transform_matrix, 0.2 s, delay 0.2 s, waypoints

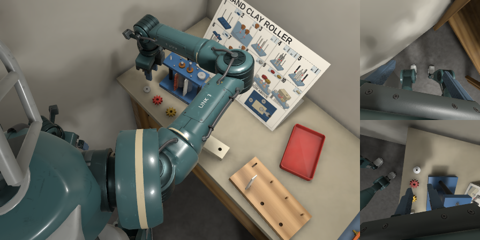R 501 -233 129, 1 -1 -100, 89 -46 1, 34. L 295 62 21, 17 -3 -99, -21 -98 -1, 110. Base. Camera -110 -255 981, 44 -6 -89, -8 -100 3
right matrix: 0.455 0.890 0.006 0.501 0.890 -0.455 -0.005 -0.233 -0.002 0.008 -1.000 0.129; gripper: 0.034
left matrix: 0.963 -0.210 0.169 0.295 -0.208 -0.978 -0.031 0.062 0.172 -0.006 -0.985 0.021; gripper: 0.110
base: 0.000 0.000 0.000

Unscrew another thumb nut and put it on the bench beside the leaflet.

right matrix: 0.772 0.635 0.004 0.496 0.635 -0.772 -0.007 -0.253 -0.002 0.008 -1.000 0.162
left matrix: 0.963 -0.210 0.170 0.295 -0.208 -0.978 -0.030 0.062 0.172 -0.006 -0.985 0.021
